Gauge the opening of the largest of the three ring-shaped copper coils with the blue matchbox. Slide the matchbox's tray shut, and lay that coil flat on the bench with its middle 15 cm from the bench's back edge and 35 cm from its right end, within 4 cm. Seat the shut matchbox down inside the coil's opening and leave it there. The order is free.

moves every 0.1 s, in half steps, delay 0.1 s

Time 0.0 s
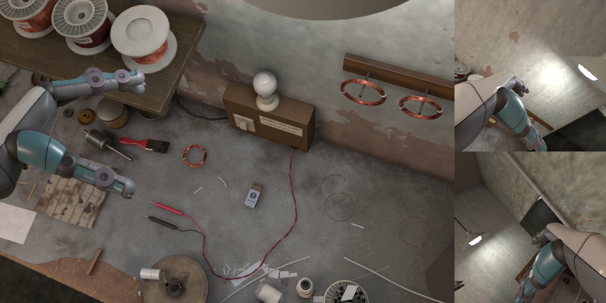C568 R486656187488517598597480515119t521486652i530630654m506630655e439753078 L450633311595532500503492400119t521513652i530370654m506370654e323659353

hold
Li499500500m500502500
Li497500500m500524498
Li494500500m500554482
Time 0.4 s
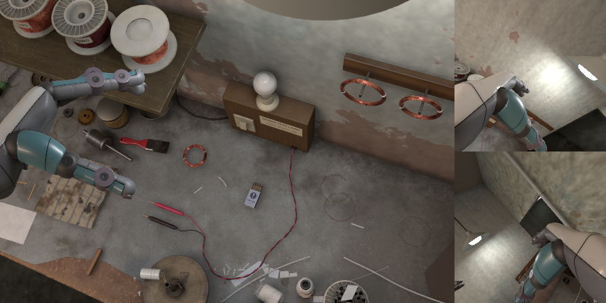C568 R486656187488517598597479515119t521486652i530630654m506630655e439753078 L450633311595532500503492400119t521514652i529370654m506376654e323659353

Li493500499m502567454
Lm503550448
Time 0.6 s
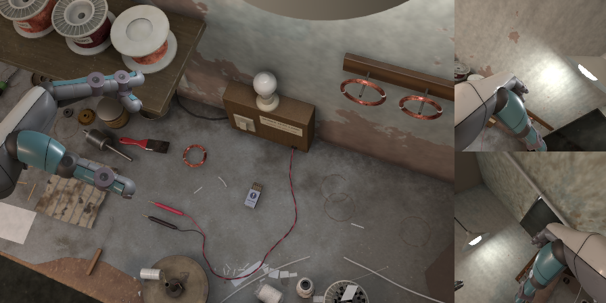C568 R486656187488517598597479515119t521486652i530630654m506630655e439753078 L450633311595532500503492400096t521514652i524372653m506423636e323659353

Lm502522462
hold
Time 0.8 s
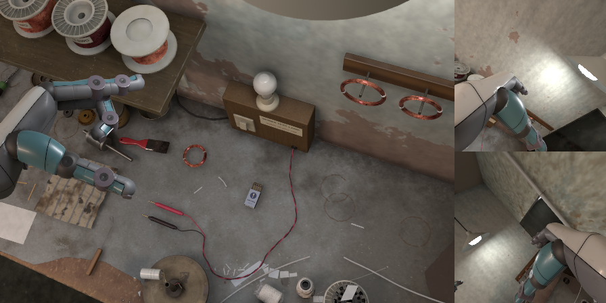C568 R486656187488517598597479515119t521486652i530630654m506630655e439753078 L450633311595532500503492400084t521514652i522374654m508444602e323659353

Lm500502492
Li499501500m500501494
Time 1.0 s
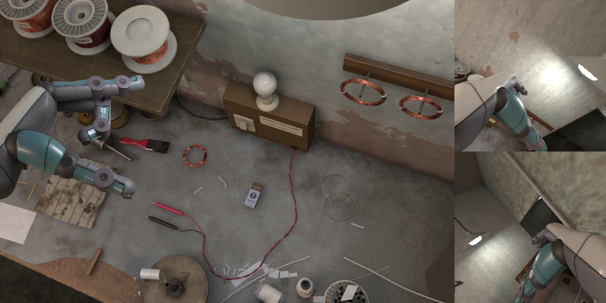C568 R486656187488517598597479515119t521486652i530630654m506630655e439753078 L450633311595532500503492400083t521514652i522375654m508445598e323659353

L504504498494500497500t500497501i499504500
L511512497484498494500t500493501i500507500
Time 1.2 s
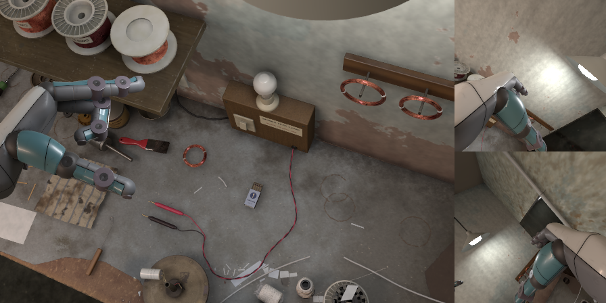C568 R486656187488517598597479515119t521486652i530630654m506630655e439753078 L451634311595531499503490400081t521513652i521379655m508446594e323659353

L518522495477496490500t500490501i500507499
L524528492473496488500t500489501i500507499
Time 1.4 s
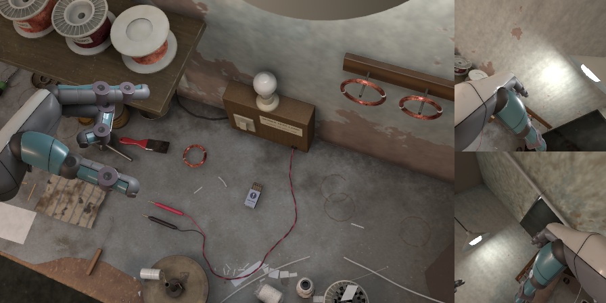C568 R486656187488517598597479515119t521486652i530630654m506630655e439753078 L452635310596528498504482402072t522507653i522384655m508446593e324659354

L529534492468496487500t500490500i500507499
L531538490464496486500t500489500i500508500
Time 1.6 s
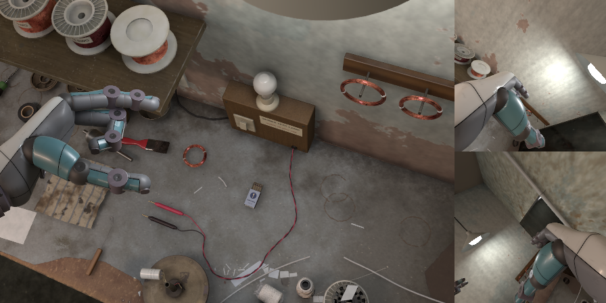C568 R486656187488517598597479515119t521486652i530630654m506630655e439753078 L455639309597523497504471404063t522501653i521388655m508446593e327660354

L532540489463496487500t500489500i500510496
L532538489461496489500t500490499i501511491
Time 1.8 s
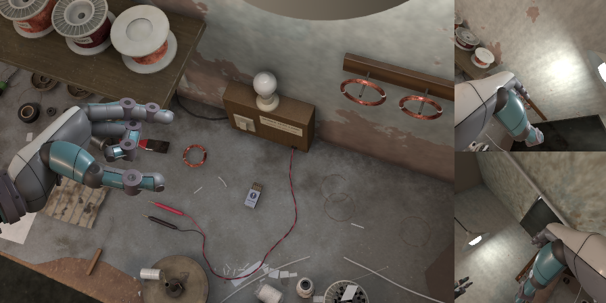C568 R486656187488517598597479515119t521486652i530630654m506630655e439753078 L459643308598517496504458409053t522494653i522394654m508446593e330661356

L531538490461496489500t500490493i502510485
L529538492461496492500t501489486i502509484
